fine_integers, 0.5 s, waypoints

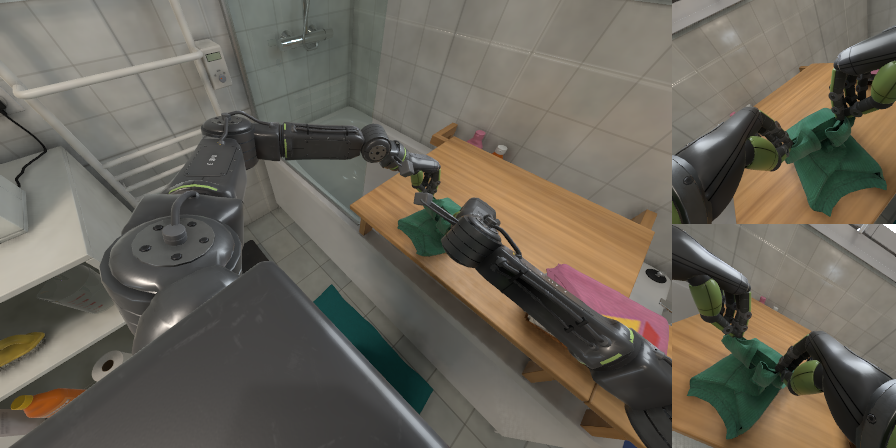R 532 97 875, 33 19 -93, 95 -6 32, 0, tips 12 50 120, 21 54 125, 3 56 126, -12 49 121, -27 51 109. L 571 205 875, 14 -32 -94, -88 39 -26, 0, tips 16 -50 120, 21 -56 126, 4 -52 124, -13 -50 122, -27 -52 110. Base. Head 45 52. Camera 76 55 1327, 43 43 -79, 71 -71 0
53172,9728,87544,21430,20951,5740,0,1159,5013,11994,2095,5407,12533,288,5642,12562,-1216,4907,12148,-2722,5108,10918,57134,20464,87521,16157,-25809,5365,0,1597,-4977,12026,2134,-5649,12573,428,-5244,12383,-1261,-5004,12196,-2734,-5230,10966,0,0,0,7861,9084

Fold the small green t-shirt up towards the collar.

50738,10740,85234,20589,19714,6667,0,1661,5642,11730,2025,4464,12158,401,5004,12247,-1217,4947,12150,-2715,5105,10919,54766,21463,85298,16012,-26226,7298,0,1649,-5576,11773,2030,-4578,12161,472,-5040,12281,-1262,-5042,12196,-2727,-5227,10967,-5,2,5,7867,9082
